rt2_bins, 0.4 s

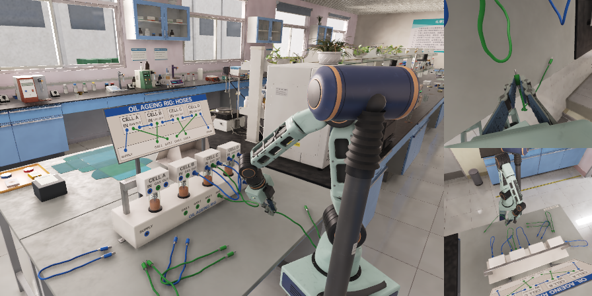R 336 31 106, 14 -53 -84, 32 -78 54, 12. Base. Camera -441 663 727, 83 -43 -34, -45 -89 2

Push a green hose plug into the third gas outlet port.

0 155 191 107 89 98 165 255 128 128 128
